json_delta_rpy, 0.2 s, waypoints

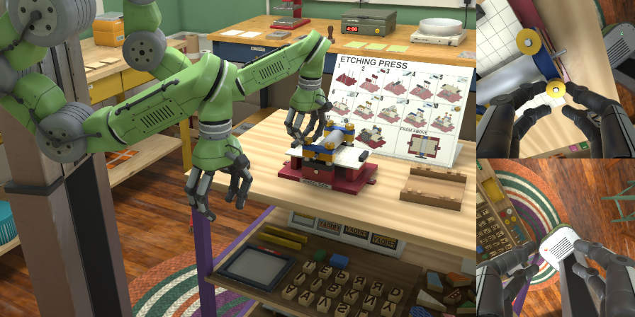R 342 -192 196, 0 0 -100, -65 -76 0, 48, tips 18 -32 146, 18 32 147, -18 32 146, -18 -32 147. L 448 306 136, -8 8 -99, -73 -69 0, 21, tips 19 18 147, 18 -19 147, -18 -17 147, -18 17 146. Base. Camera 594 -1029 715, -22 87 -43, 97 23 -4

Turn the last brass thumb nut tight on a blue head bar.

{"right": {"position": {"x": -0.1, "y": 0.0, "z": 0.0}, "thumb": {"thumb_x": 0.0, "thumb_y": -0.5, "thumb_z": 0.0}, "index": {"index_x": 0.0, "index_y": 0.1, "index_z": -0.1}, "middle": {"middle_x": 0.0, "middle_y": 0.1, "middle_z": -0.1}, "ring": {"ring_x": 0.0, "ring_y": 0.1, "ring_z": 0.0}}, "left": {"position": {"x": 5.1, "y": 3.1, "z": -0.5}, "rotation": {"roll": 0.1, "pitch": 0.0, "yaw": -21.0}, "grip": 0.04, "thumb": {"thumb_x": 0.0, "thumb_y": -9.0, "thumb_z": -4.6}, "index": {"index_x": 0.0, "index_y": 13.7, "index_z": -6.5}, "middle": {"middle_x": 0.0, "middle_y": 11.3, "middle_z": -5.5}, "ring": {"ring_x": 0.0, "ring_y": -11.4, "ring_z": -5.5}}, "base": {"forward": -0.1, "left": 0.0, "turn_left": 0.0}}
